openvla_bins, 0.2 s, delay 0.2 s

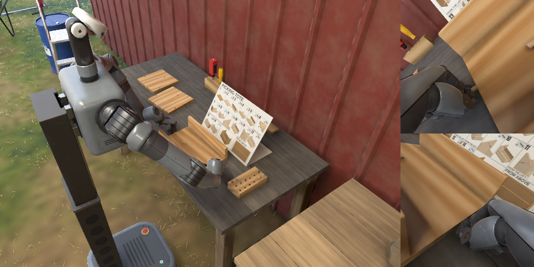R 67 210 1701, -19 65 73, 49 -58 65, 0, tips 36 64 102, 25 44 64, 6 40 64, -13 37 60. L -178 -6 1955, -2 72 69, -80 41 -45, 0, tips 36 -65 102, 25 -46 63, 6 -40 65, -13 -37 59. Base. Camera 2048, -1 -76 -66

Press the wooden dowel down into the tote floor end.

128 127 129 128 128 128 0 128 128 128 128 128 128 128 128 128 128 128 128 129 129 128 128 128 128 0 128 128 128 128 128 128 128 128 128 128 128 128 128 128 128
